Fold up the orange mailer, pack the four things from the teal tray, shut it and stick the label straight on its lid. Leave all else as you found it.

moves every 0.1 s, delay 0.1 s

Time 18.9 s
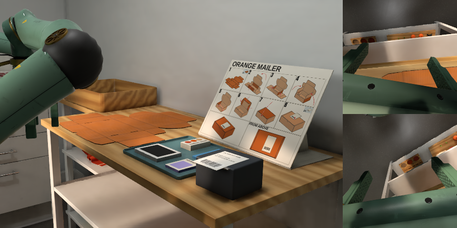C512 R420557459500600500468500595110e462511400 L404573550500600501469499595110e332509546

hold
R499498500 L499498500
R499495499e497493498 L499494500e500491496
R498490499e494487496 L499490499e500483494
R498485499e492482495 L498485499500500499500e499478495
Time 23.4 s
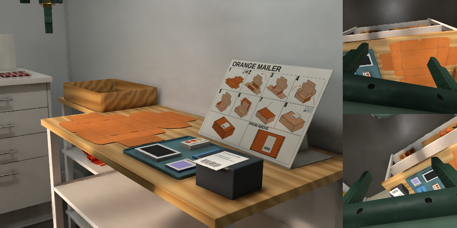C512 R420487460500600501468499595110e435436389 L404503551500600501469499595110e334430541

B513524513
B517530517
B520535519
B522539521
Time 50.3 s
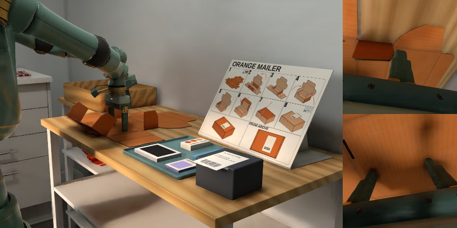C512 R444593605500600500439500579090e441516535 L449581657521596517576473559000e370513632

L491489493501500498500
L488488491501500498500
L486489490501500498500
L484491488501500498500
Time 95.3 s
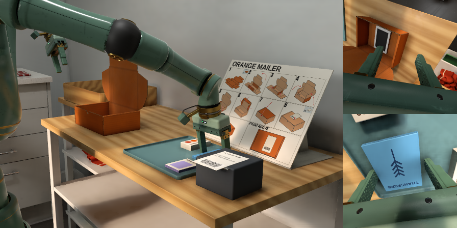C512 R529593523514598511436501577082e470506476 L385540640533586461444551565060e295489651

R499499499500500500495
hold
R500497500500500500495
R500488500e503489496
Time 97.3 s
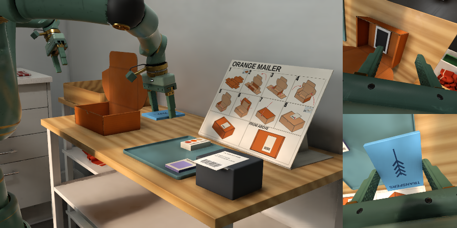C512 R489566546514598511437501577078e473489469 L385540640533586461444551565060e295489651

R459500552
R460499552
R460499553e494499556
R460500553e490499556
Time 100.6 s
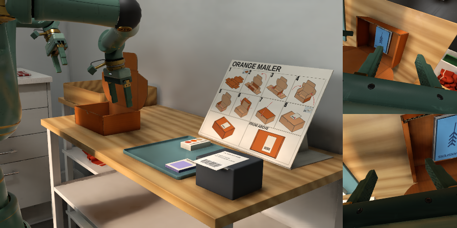C512 R454566583512599511436500577089e468490511 L385540640533586461444551565060e295489651

R535500440497501503496
R535500439497501503500
R536499438497501503500
R535499439497501502500
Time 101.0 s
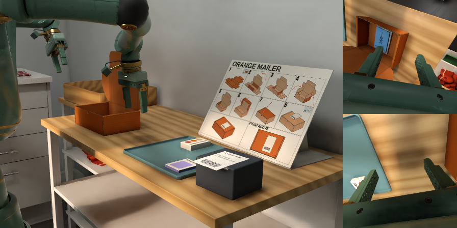C512 R469566559508599507437500577085e473489486 L385540640533586461444551565060e295489651

R535500439497501502496
R534501440498501503500
R533502439498501503500
R530505438498501503500
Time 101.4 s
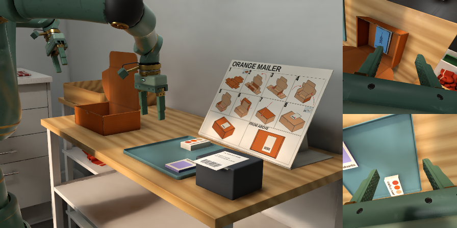C512 R484566534505600504438500578081e472488464 L385540640533586461444551565060e295489651

R528507437497501502497
R527509437e485498467
R524509443498500501500
R515505463
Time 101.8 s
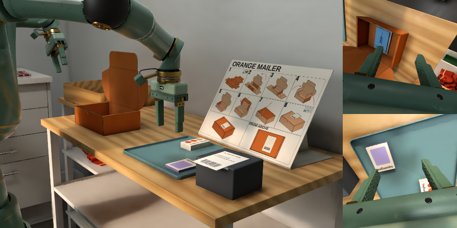C512 R498569509501600501438500579078e466488448 L385540640533586461444551565060e295489651

R505502486
hold
hold
R506518504500499500500
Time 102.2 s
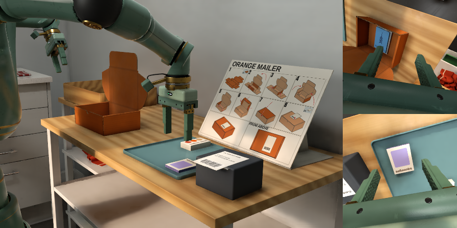C512 R502571499500600500438500579078e464488443 L385540640533586461444551565060e295489651

R512537507
R511545507500499500500
R507541505
R503532502
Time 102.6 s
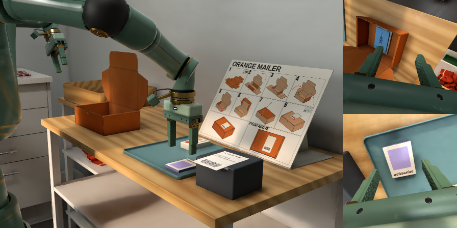C512 R505583502500600500437500578078e467493450 L385540640533586461444550565060e295489651

R501522501
R501511500
R500504500500500499495
hold
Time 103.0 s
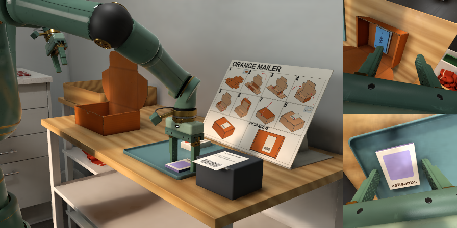C512 R506593502500600500437500578078e467498455 L385540640533586461444551565060e295489651

R500501499500500500495
hold
R500501500500500500495
hold
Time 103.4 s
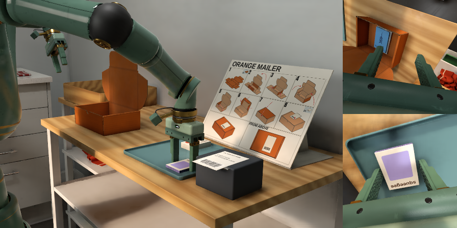C512 R506593502500600500437500578068e467498455 L385540640533586461444551565060e295489651

R500501500500500499495
hold
R500501500500500500495
hold
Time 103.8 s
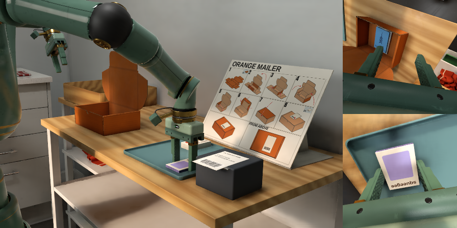C512 R506593502501600500437500578060e467498455 L385540640533586461444551565060e295489651

R500499500
R499488500500500500505
R499475500
R499463500e498481488
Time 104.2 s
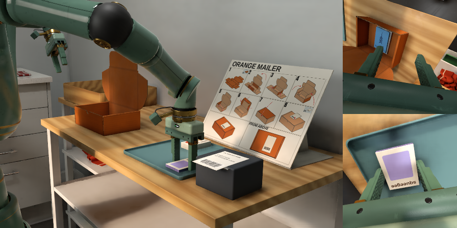C512 R506592502500600500437500578059e467498454 L385540640533586461444551565060e295489651

R499460500e498480489
R499473500
R499490499
hold
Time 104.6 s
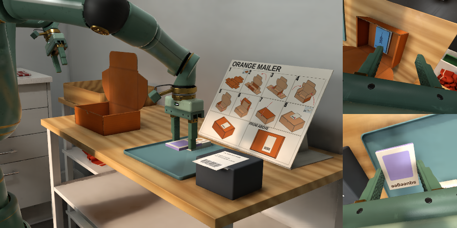C512 R506577502501600500437500578059e466491449 L385540640533586461444551565060e295489651

R500500500
R498498504
R487490524
R475480546
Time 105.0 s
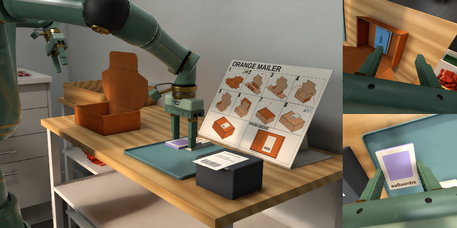C512 R506577502500600500437500578059e466491450 L385540640533586461444551565060e295489651

R469476558
R468478559
R466484560500499501500e513492541
R464490560
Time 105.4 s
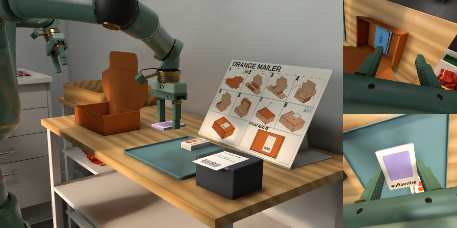C512 R495569521501600500437501578059e470488459 L385540640533586461444551565060e295489651

R463495559
R462498559
R462500560
R462500560
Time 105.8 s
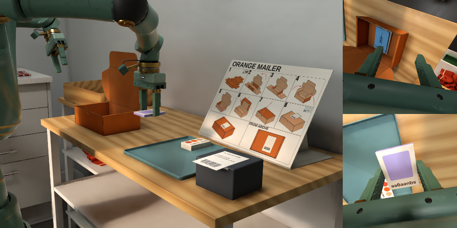C512 R478566549500600499437501577059e474487480 L385540640533586461444550565060e295489651

R463500560
R463500560
R463499559
R463499559501499499500
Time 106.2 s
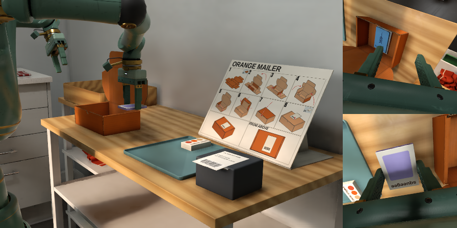C512 R461566574500600499437501577059e470488506 L385540640533586462444550565060e295489651

R463499560
R464501559
R464506559
R468514553
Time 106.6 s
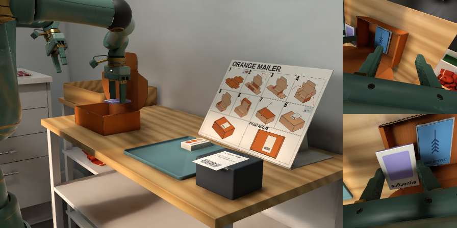C512 R444566599500600499436501577059e456491530 L385540640533586462444550565060e295489651

R478534535
R491551516
R500549504
R503535500
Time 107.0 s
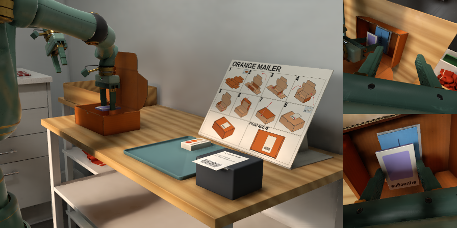C512 R433579614500600499436501577059e437502545 L385540640533586461444551565060e295489651

R503517499
R502506498500500499515
hold
R501501499500500500500
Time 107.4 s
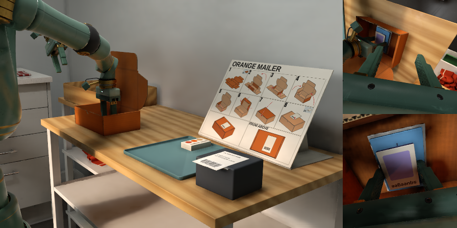C512 R434588614500600500436500577073e432508546 L385540640533586461444551565060e295489651

hold
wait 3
R502501499
R502502498
hold
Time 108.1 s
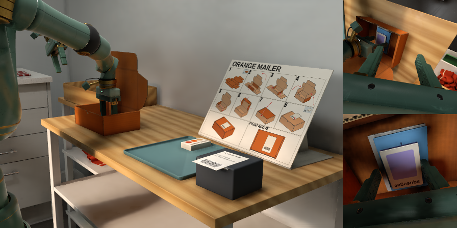C512 R434588614500600500436500577074e432508546 L385540640533586461444551565060e295489651

hold
hold
hold
R502502499
hold
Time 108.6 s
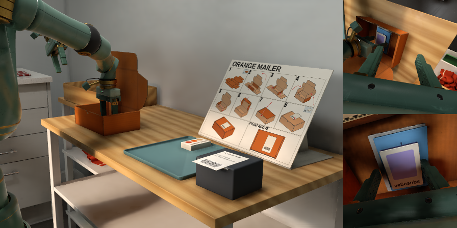C512 R434588614500600501436499577074e432508546 L385540640533586461444551565060e295489651

R502488498e508489499
R501468498e519476496
R504451493e530466490
R510446484e536463483
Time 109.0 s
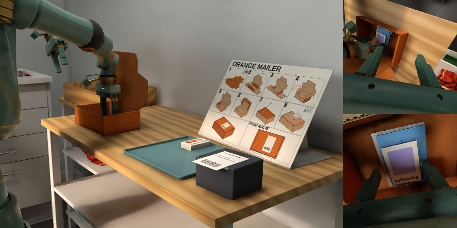C512 R434583614500600500436500577074e436503545 L385540640533586461444551565060e295489651

R522459470
R532480455
R538494446500500500500
R541498443500500500497
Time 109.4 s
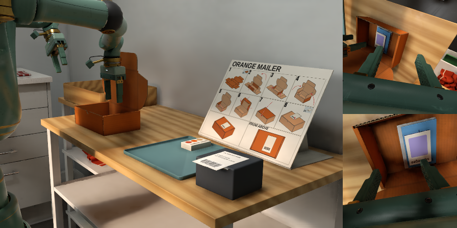C512 R443567603501600501436500577074e454491533 L385540640533586461444551565060e295489651

R540499444500500499500
R540500444500500499500
R540500444501501499500
R541499443501501499500
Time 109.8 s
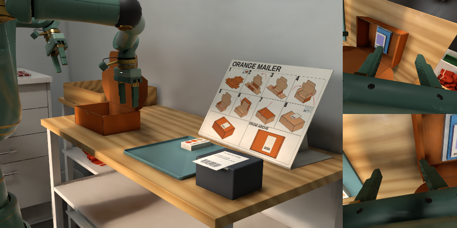C512 R460566580503600502436500577071e468489510 L385540640533586461444551565060e295489651

R543500446500500498500
R548502452500500498500
R554504460501500498500
R560506468501500498497e500504478
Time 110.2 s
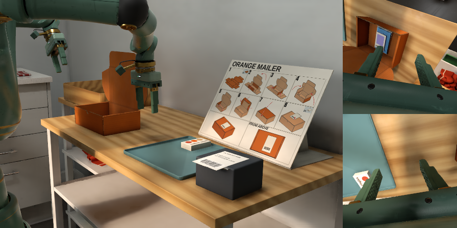C512 R477566561505600504436500577071e473489488 L385540640533586461444551565060e295489651

R562507473e499505490
R563507475501501498500e499508498
R547505481
R521501491
